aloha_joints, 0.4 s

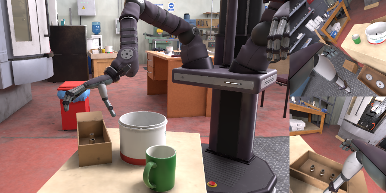R joints 14 56 14 100 -141 45 151, 772 -164 122, 36 12 -93, 79 -57 23, 114, tips 15 -39 128, 21 124 131, 4 123 131, -13 125 127, -30 125 109. L joints -11 -6 -19 130 -40 19 19, 500 351 333, 0 0 -100, -100 0 0, 114, tips 15 24 137, 21 -109 141, 4 -109 140, -13 -110 136, -28 -111 118. Torso joints 414. Camera 1304 520 389, -75 -62 -24, -64 77 0
[-0.193, -0.101, -0.331, 2.270, -0.702, 0.336, 0.329, 1.00, 0.015, 0.024, 0.137, 0.021, -0.109, 0.141, 0.004, -0.109, 0.140, -0.013, -0.110, 0.136, -0.028, -0.111, 0.118, 0.244, 0.972, 0.252, 1.737, -2.459, 0.788, 2.639, 1.00, 0.015, -0.039, 0.128, 0.021, 0.124, 0.131, 0.004, 0.123, 0.131, -0.013, 0.125, 0.127, -0.030, 0.125, 0.109, 0.414]

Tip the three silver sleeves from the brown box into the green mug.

[-0.194, -0.105, -0.330, 2.271, -0.703, 0.342, 0.329, 1.00, 0.015, 0.024, 0.137, 0.021, -0.109, 0.141, 0.004, -0.109, 0.140, -0.013, -0.110, 0.136, -0.028, -0.111, 0.118, 0.247, 0.968, 0.252, 1.744, -2.464, 0.790, 2.642, 1.00, 0.015, -0.039, 0.129, 0.021, 0.124, 0.131, 0.004, 0.124, 0.132, -0.013, 0.124, 0.127, -0.029, 0.125, 0.108, 0.414]
